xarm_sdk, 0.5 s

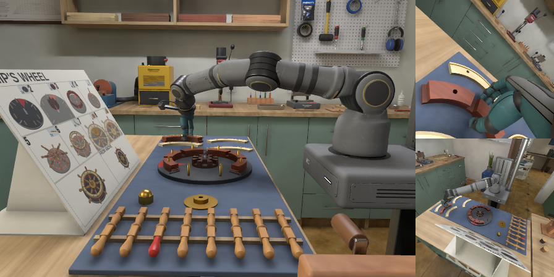R 543 -333 25, 0 0 -100, -16 -99 0, 35, tips 13 16 104, 18 63 106, 4 63 105. Base. Camera 450 808 268, 1 -98 -21, -100 -2 1
arm.set_servo_cartesian([543.0, -333.3, 24.8, -180.0, 0.0, -9.5])
arm.set_gripper_position(366)
arm.move_thumb(12.6, 15.8, 104.4)
arm.move_index(18.1, 63.3, 105.8)
arm.move_middle(3.6, 62.7, 105.1)
base.move(0.0, 0.0, 0.0)

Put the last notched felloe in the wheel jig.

arm.set_servo_cartesian([543.0, -333.4, 24.9, -180.0, 0.0, -9.5])
arm.set_gripper_position(181)
arm.move_thumb(12.7, 24.3, 104.4)
arm.move_index(18.1, 53.1, 105.0)
arm.move_middle(3.7, 53.2, 105.1)
